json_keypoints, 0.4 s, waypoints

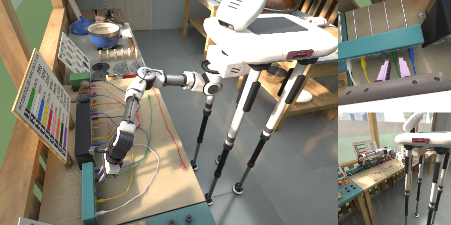R 853 313 65, 49 1 -87, 1 -100 0, 23. Base. Camera 766 849 882, -25 -70 -67, -96 29 5
{"arm": {"points": [794.9, 311.8, 169.6, 853.0, 334.2, 64.8, 853.5, 290.9, 64.8]}, "base": [0.0, 0.0, 0.000]}

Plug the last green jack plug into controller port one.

{"arm": {"points": [749.4, 277.8, 209.3, 809.9, 292.7, 104.5, 805.0, 249.7, 104.5]}, "base": [0.1, 0.0, 0.000]}
